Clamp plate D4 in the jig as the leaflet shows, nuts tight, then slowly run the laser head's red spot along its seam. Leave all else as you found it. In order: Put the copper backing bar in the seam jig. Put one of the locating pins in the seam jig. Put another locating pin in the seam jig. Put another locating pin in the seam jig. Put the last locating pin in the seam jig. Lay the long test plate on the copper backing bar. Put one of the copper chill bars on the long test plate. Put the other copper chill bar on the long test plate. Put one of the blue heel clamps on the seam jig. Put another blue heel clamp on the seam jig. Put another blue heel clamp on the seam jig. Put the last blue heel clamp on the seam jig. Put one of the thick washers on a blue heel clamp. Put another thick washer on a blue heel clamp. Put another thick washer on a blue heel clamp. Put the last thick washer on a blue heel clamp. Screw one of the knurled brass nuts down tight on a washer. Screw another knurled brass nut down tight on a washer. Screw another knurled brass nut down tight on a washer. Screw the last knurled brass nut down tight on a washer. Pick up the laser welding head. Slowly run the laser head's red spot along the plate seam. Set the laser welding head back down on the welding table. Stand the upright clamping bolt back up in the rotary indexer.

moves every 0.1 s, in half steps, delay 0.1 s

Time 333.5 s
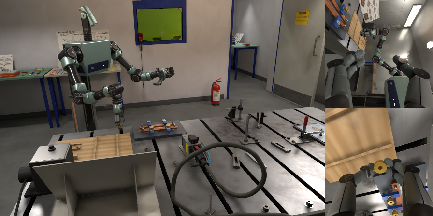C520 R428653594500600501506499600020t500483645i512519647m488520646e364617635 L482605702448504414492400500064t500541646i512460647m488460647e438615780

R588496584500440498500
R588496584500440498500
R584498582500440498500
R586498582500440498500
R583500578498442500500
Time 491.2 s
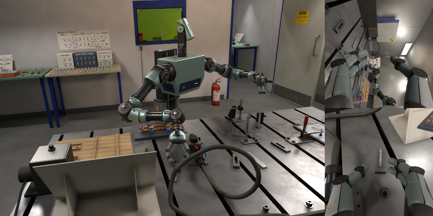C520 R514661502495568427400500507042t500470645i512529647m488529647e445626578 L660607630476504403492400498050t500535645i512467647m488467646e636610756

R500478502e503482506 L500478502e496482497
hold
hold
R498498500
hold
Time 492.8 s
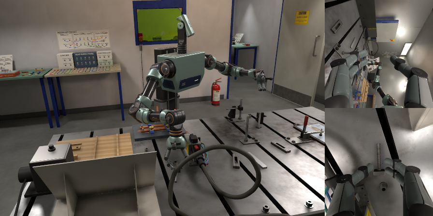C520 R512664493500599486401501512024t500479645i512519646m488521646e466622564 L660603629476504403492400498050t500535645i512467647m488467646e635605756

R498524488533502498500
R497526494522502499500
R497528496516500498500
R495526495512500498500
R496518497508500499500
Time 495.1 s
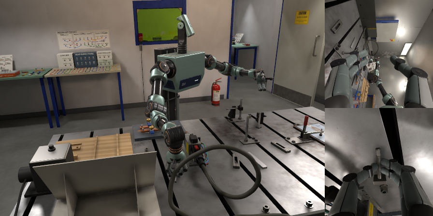C520 R512674490502598517401500513005t500489645i512512646m488511646e487617556 L660603629476504403492400498050t500535645i512467647m488467646e635605756

hold
R498496502
R498494502
R498490502
R500486502498500500500
R499482504494500501500
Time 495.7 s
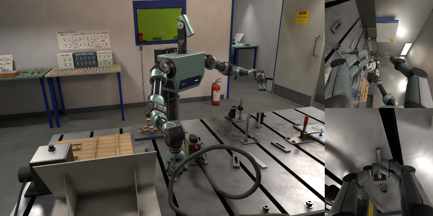C520 R511673490502599517401500513004t500490645i512512646m488511646e487617556 L660603629476504403492400498050t500535645i512467647m488467646e635605756

R499478504492500501500
R497478504492500501500t500508497i500493498m500494498
R498476502488502500500t500508496i500493497m500493497
R499480504490500501500t500496505i500501503m500501503
Rt500496504i500500503
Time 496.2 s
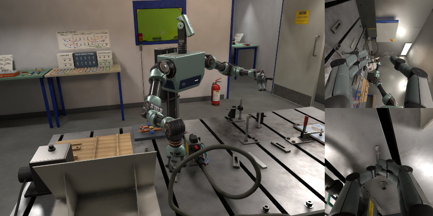C520 R511667490501600508401500513000t500499641i512505644m488505644e481619558 L660603629476504403492400498050t500535645i512467647m488467646e635605756

R498496502498500500500m500500502
R498498500t500502499i500498499m500498499
Rt500505498i500496498m500496498
Rt500503499i500498498m500498499
Rt500501500i500499500m500499500
Rt500492503i500508503m500508503
Rt500473509i500523507m500521506
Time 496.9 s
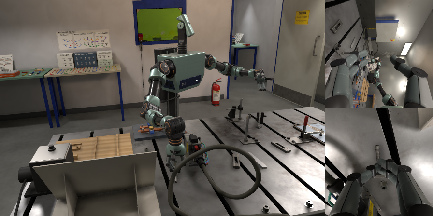C520 R511667490501600507401500513000t500497645i512505646m488505646e480619558 L660603629476504403492400498050t500535645i512467647m488467646e635605756

Rt500448507i500549505m500544506
Rt500440499i500554500m500551502
Rt500458495i500542496m500550495
Rt500475494i500525495m500531494
Rt500487495i500515495m500517494
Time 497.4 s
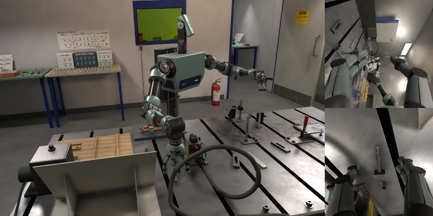C520 R511667490501600507401500513091t500444652i512553653m488550653e480619558 L660603629476504403492400498050t500535645i512467647m488467646e635605756

Rt500492497i500509497
Rt500500498i500501498m500499499
Rt500511499i500490499m500489499
R498500502t500512500m500488500
R498502502502500500500t500512499i500490499m500489499
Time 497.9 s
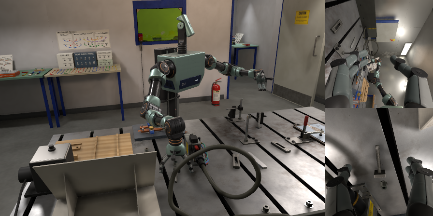C520 R511667490501600507401500513122t500430646i512569647m488569647e480619558 L660603629476504403492400498050t500535645i512467647m488467646e635605756

R500502502t500508500i500489500m500489500
R500502502t500506500i500488500m500488500
R500502502502500500500t500505500i500488500m500488500
Rt500505500i500489499m500488498
R500500502502500498500t500507500i500488494m500488493
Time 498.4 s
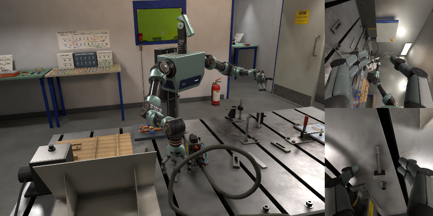C520 R511668490501600508401500513090t500444646i512551647m488550647e481619558 L660603629476504403492400498050t500535645i512467647m488467646e635605756

R499502504t500508500i500488489m500487488
R497502504t500509499i500487485m500488486
R498502502502498500500t500509495i500489489m500489490
R500500502t500509492i500490494m500490495
R500502502t500509488i500490498m500490498
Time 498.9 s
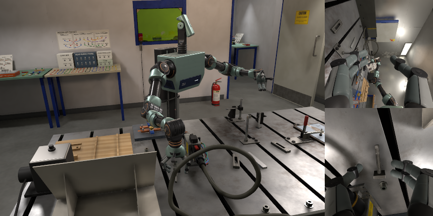C520 R511669490501599510401500513059t500455644i512531632m488531632e482619558 L660603629476504403492400498050t500535645i512467647m488467646e635605756

R499502504502500500500t500512488i500494500m500494500
R497502504t500510492i500495500m500495500
Rt500508496i500496500m500497500
R498502502502500498500t500506499
R500502502t500505500i500498500
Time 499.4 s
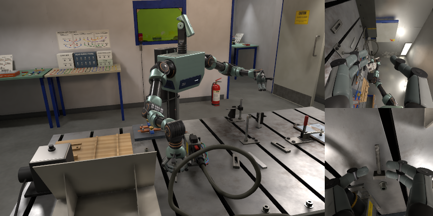C520 R511670490501599511401500512035t500470630i512522631m488522631e482619558 L660603629476504403492400498050t500535645i512467647m488467646e635605756

R500502502t500504500
R500500502t500504499i500499499m500498499
R498500502502500500500i500500499m500499500
R500502502i500499499m500498499
R500502502502500500500t500503498i500497499m500497499
